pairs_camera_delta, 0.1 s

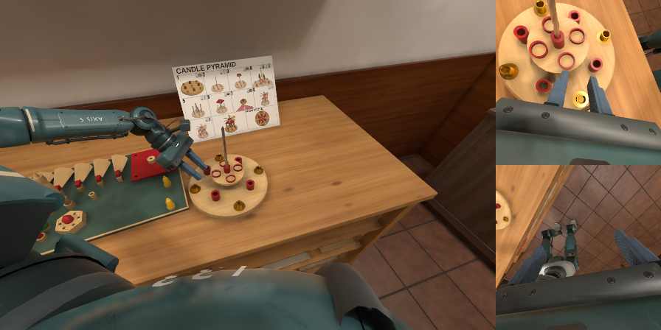R 402 -84 112, 0 70 72, 92 28 -27, 110. L -145 19 612, 62 63 47, -22 71 -67, 31. Base. Head 23 46. Camera 557, 0 -70 -72

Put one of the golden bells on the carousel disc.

L: position x=-44 y=+27 z=-10 rotation rx=+3.5 ry=-1.3 rz=+15.2 grip=+5 | base forward=+0 left=+0 turn_left=+0.0 | head pan=-0.2 tilt=-0.1
